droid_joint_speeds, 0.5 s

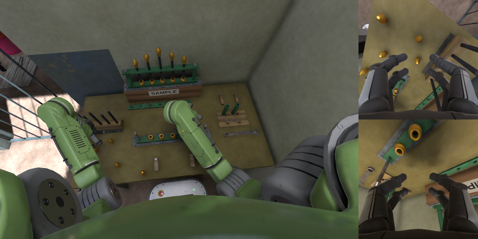R joints -31 -18 30 96 114 120 112, 446 -101 125, 36 -28 -89, 61 79 0, 47, tips 19 -31 147, 18 32 147, -18 31 147, -18 -31 146. L joints 27 -28 60 75 130 134 -49, 385 353 128, 0 0 -100, 88 47 0, 46, tips 18 31 147, 18 -31 147, -18 -30 147, -18 30 147. Torso joints 798. Base. Camera 93 -6 843, 43 -5 -90, -11 -99 0

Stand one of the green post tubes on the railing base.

[0.95, 0.09, 0.14, -0.11, 0.57, 0.01, -1.21, 0.62, 0.000, 0.000, 0.000, 0.000, 0.000, 0.000, 0.000, 0.000, 0.000, 0.000, 0.000, 0.000, 0.00, 0.00, 0.00, 0.00, 0.00, 0.00, 0.00, 0.64, 0.000, 0.000, 0.000, 0.000, 0.000, 0.000, 0.000, 0.000, 0.000, 0.000, 0.000, 0.000, 0.000, 0.000, 0.000, 0.000]
